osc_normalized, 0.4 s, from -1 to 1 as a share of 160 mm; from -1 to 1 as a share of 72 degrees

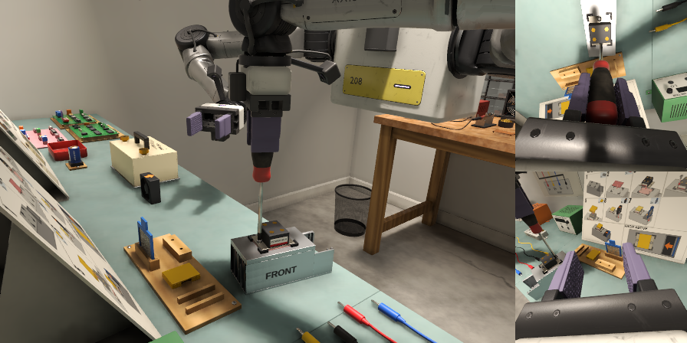R 462 -138 200, 82 57 -5, 57 -82 0, 52. L 507 107 234, -1 0 -100, 46 89 0, 29. Camera 826 508 368, -58 -74 -34, -80 60 3

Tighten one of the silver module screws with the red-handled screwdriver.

[0.000, 0.000, 0.000, 0.000, 0.000, 0.000, -0.10, -0.001, 0.001, 0.038, 0.002, 0.000, 0.172, 1.00]
